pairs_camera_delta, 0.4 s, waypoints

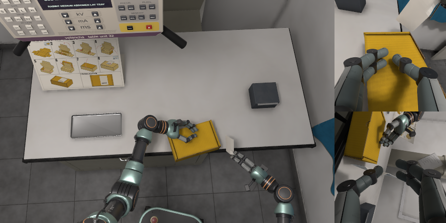R 288 192 1275, -70 -56 44, -26 -36 -89, 22, tips 0 -22 146, 12 17 147, -12 18 146. L 122 98 1391, 88 18 44, 4 90 -44, 8, tips 0 12 145, 12 -11 147, -12 -14 147. Base. Camera 2234, 1 -33 -94

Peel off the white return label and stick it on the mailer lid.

R: position x=-1 y=-2 z=+2 rotation rx=+0.2 ry=-0.1 rz=+0.1 grip=-2 thumb thumb_x=+0 thumb_y=+3 thumb_z=+0 index index_x=+0 index_y=+0 index_z=+0 middle middle_x=+0 middle_y=+0 middle_z=+0 | L: position x=+0 y=+1 z=-7 rotation rx=-0.1 ry=+0.2 rz=+0.0 grip=-1 thumb thumb_x=+0 thumb_y=+0 thumb_z=+0 index index_x=+0 index_y=+0 index_z=+0 middle middle_x=+0 middle_y=+2 middle_z=-1 | base forward=+0 left=+0 turn_left=+0.0
